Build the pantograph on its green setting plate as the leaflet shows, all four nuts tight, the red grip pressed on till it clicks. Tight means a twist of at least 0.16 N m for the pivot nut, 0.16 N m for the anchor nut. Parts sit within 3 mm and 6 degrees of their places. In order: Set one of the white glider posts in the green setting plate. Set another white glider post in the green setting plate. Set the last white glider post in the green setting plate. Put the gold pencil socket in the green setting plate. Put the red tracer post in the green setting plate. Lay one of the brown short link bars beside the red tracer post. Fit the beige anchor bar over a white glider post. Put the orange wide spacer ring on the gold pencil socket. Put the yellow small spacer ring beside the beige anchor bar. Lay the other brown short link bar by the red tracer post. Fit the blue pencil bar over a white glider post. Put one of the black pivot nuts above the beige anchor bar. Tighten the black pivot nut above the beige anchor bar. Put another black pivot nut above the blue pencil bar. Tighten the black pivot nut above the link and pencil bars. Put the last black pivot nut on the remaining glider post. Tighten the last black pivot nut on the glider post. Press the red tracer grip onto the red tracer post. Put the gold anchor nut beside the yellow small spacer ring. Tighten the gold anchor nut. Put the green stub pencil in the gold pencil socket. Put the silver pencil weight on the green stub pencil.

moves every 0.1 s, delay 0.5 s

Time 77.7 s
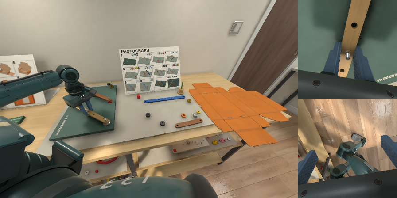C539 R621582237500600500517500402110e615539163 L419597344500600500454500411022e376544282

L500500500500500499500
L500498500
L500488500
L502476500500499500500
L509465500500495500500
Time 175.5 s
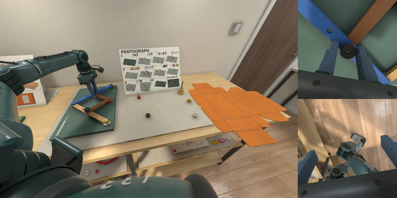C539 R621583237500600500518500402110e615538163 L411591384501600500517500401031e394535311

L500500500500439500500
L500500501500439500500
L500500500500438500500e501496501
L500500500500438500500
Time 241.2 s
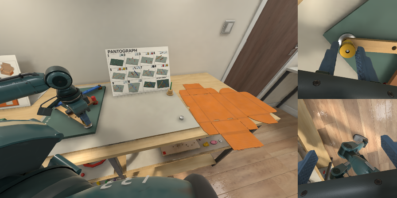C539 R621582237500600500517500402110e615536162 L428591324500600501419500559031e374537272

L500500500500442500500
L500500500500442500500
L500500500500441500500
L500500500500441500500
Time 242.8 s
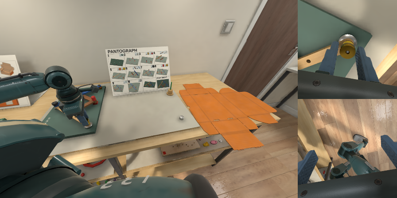C539 R621581237500600500517500402110e615536162 L428591324500600501560501420031e374537272

L500500500500441499500
L500500500500441500500
L500500500500442500500e500503501
L500500500500442500500
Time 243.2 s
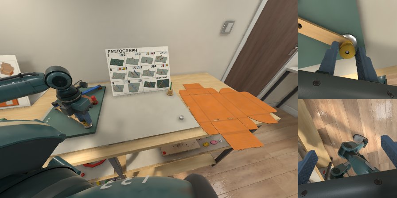C539 R621581237500600500517500402110e615536163 L428591324499600501600501493031e374537272

L500500500500444500484
L500500500500462500500
L500500500500484500500
hold
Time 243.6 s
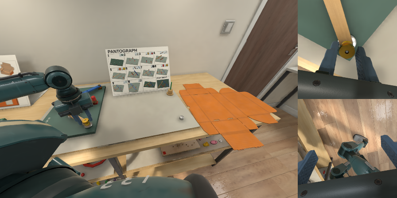C539 R620581237500600500517500402110e615536163 L428591324500600501571500570031e374536272

L500500501500503499500
L500500501500522500500
L500500501500545500500
L500500501500558500500
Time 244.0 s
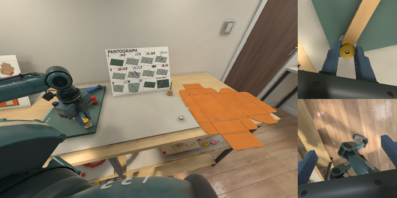C539 R620582237500600500517500402110e615536163 L428591324500600501524500597025e374536272

L500500501500561500500e500502501
L500500501500562500500
L500500501500562500500
L500500501500561500500e499501499
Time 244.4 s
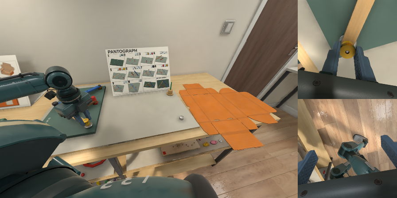C539 R621582237500600500517500402110e615536163 L428591324500600500552500585024e374536272

L500500501500561500500
L500500501500561500500
L500500501501562500500e500503500
L500500501501562500500
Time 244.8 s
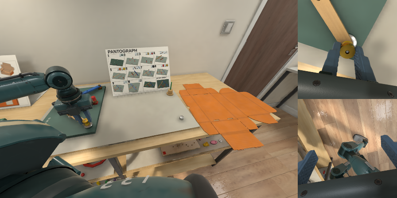C539 R621582237500600500517500402110e615536163 L428591324500600501599500514024e374536272

L500500501500561500500
L500500501500561500500
L500500501500561500500
L500500501500561500500e499501499
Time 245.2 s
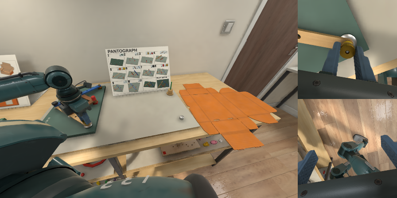C539 R621581237500600500517500402110e615536163 L428591324500600501575501433024e373537272

L500500501500561500500
L500500501500561500500
L500500501500561500500e499502500
L500500501500561500500
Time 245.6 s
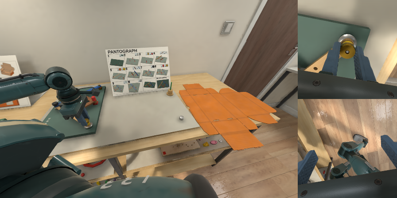C539 R620582237500600500517500402110e615536163 L428591324500600501496501400024e374537272

L501500500500561500500
L501500500500561499500
L500500500500559499500e500502499
L500500500500540500500
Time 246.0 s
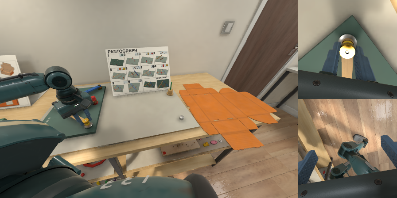C539 R621582237500600500517500402110e615536163 L428591324500600501421501439024e373537272

L500500499500517500500
hold
L500500500
L500500500500502500514
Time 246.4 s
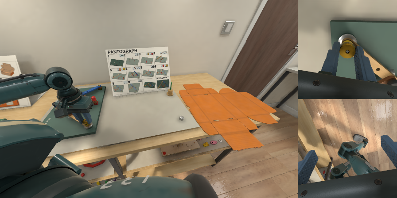C539 R620582237500600500517500402110e615536162 L428591324501600501402500520025e374538272

L500500500500502500510
hold
L500500500500500500500
L500499500500499500500
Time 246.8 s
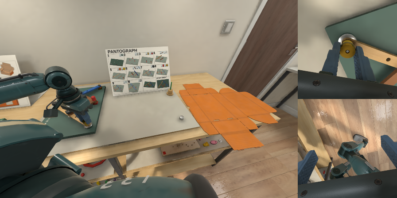C539 R621581237500600500517500402110e615536162 L428591324500600501406500533024e373538272

L501490500499494500500
L503478501499488500500
L513471508498479501500
L525471516497470501497
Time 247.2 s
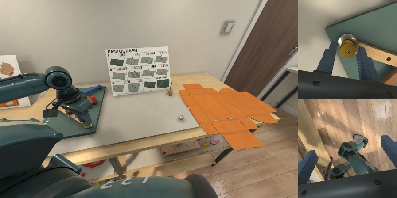C539 R621582237500600500517500402110e615536162 L428591324500600501406500534034e373538272

L538480523496466499500
L544490527496465497500
L547497529496465497500
L548499529496464498500
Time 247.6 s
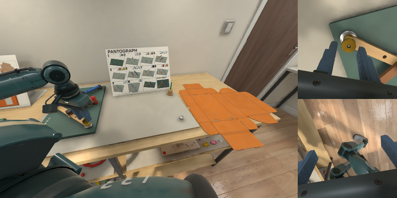C539 R621581237500600500517500402110e615536163 L430583325500600499402500518034e374538276

L548500529496464499500e533504545
L547500529496465499500e535502539
L547500530497465499500e536501535
L547501530497465498500
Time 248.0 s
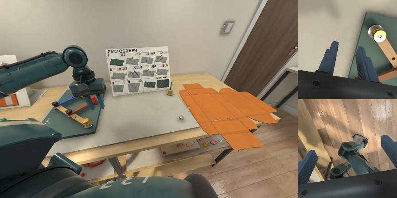C539 R621581237500600500517500402110e615536163 L448577336505600494405503468031e384541299

L547500530498464497500
L547499530499464496500
L547500531500465496500
L547500532500465496500
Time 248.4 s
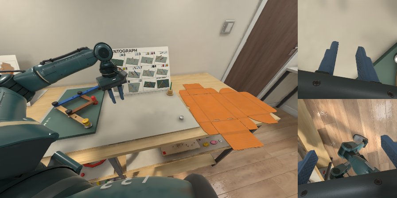C539 R621581237500600500517500402110e615536163 L468577348510599492433501426031e399543316

L547500532501464496500e537496516
L547500532501464495500
L546499533502465495500
L546499533502465496500
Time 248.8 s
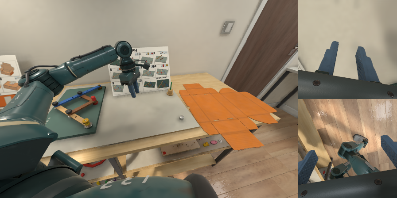C539 R621581237500600500517500402110e615536163 L488577361518598496478500402031e415543327

L546499533503464496500
L545500533503464496500
L543500533503465497500
L540500531504465497500
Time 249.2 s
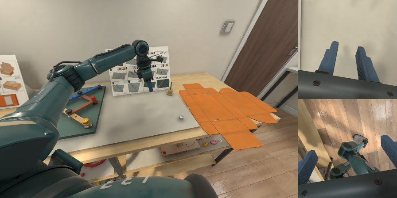C539 R621581237500600500517500402110e615536163 L507577374523597507528500404031e432542333

L533499526505464498500e552488492
L524499521505466498500
L513498514503477498500
hold
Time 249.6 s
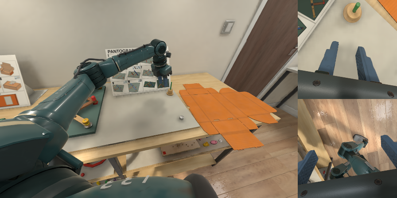C539 R621581237500600500517500402110e615536163 L526577387521596521572500430031e454540335

L499500503501498500500
hold
L500500500
hold
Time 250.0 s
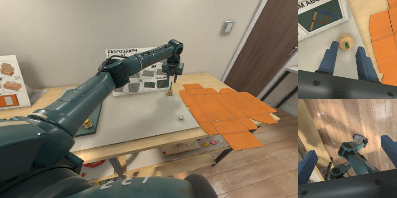C539 R620582237500600500517500402110e614536163 L537577395511594532595500468031e473537331

L499507500
L500514500500500500483
L500517500
L499515500
